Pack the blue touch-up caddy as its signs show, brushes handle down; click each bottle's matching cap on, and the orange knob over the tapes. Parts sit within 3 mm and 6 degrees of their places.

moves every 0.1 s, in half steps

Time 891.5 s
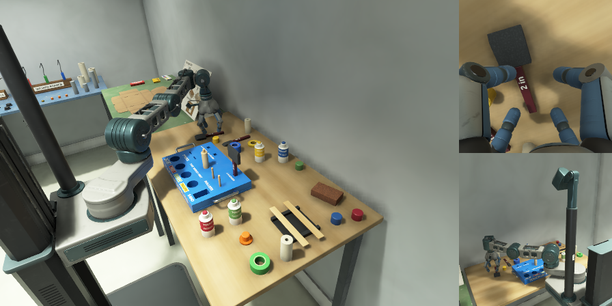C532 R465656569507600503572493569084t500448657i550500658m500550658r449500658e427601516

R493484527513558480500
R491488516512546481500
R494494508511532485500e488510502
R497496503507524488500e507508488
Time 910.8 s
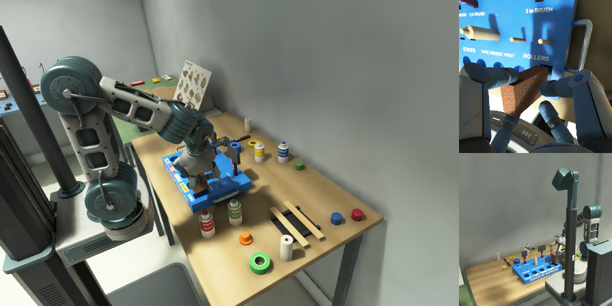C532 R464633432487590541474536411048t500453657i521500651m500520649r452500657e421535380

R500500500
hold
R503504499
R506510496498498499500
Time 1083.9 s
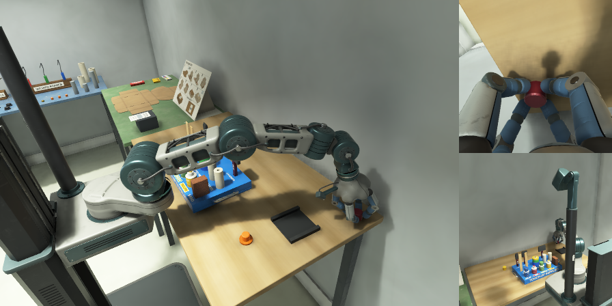C532 R589661407531595499550485585028t500477657i524500657m500524657r476500658e499585406

R501500498t500521488i468500480m500467479r534500478
R500488500
R500476500t500518490i472500483m500471482r530500482
R500460500t500513493i478500488m500478488r523500487
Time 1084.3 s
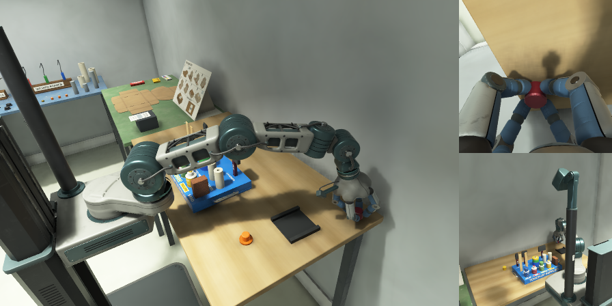C532 R589660407531595499550485585026t500478656i523500656m500523656r477500657e498583405

R500456500
R500468500
hold
hold
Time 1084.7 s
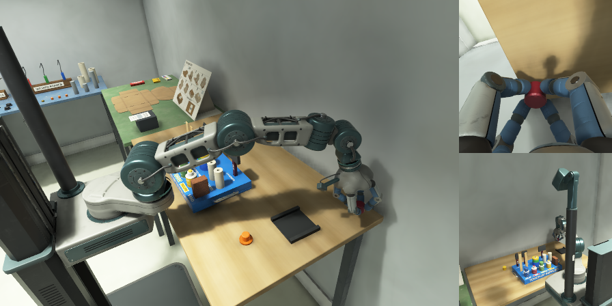C532 R589653407531595499550485585026t500478656i523500656m500523656r477500657e498581406

hold
R491470505e491484496
R480440511
R456424520t500515493i476500486m500476486r525500486
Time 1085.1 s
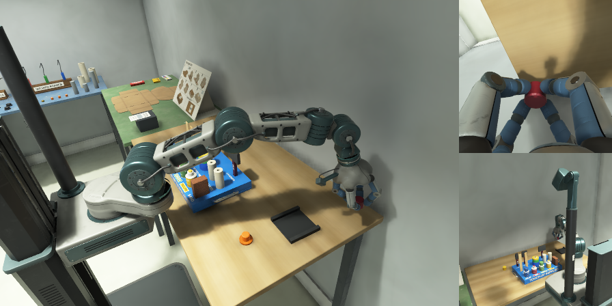C532 R587646408531595499550485585026t500478656i523500656m500523656r477500657e495577405

R435430531t500513494i478500488m500478488r523500488
R419442541501500503500t500515493i476500486m501476486r525500486
R409454544t500517492i473500484m501473484r528500484
R406466547t500519490i470500481m501470481r531500481
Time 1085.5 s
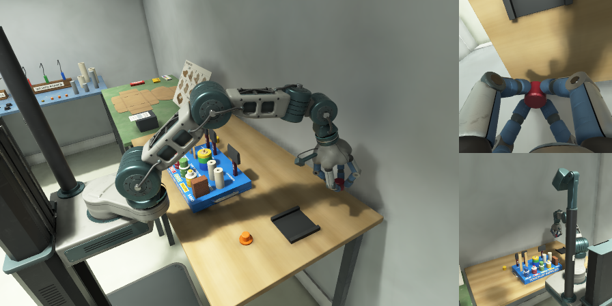C532 R574635415531595499551485585026t500478656i523500656m500523656r477500657e482558405

R403472548501500503500t500520489i468500479m501468480r533500479
R402474547m501468480
R403476548500498504500m501468480
R403476548
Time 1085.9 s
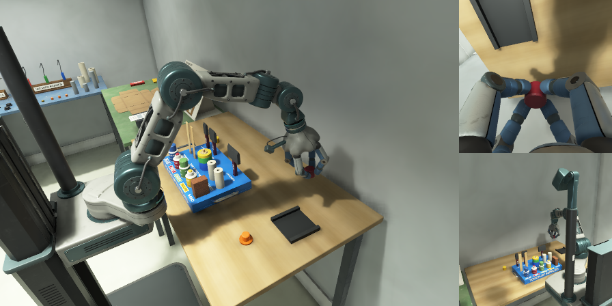C532 R551628426530595499550485585026t500478656i522500656m500523656r477500656e465546406

R403478550500500504500
R403478550
R403478550
R403476550500500504500e440482487
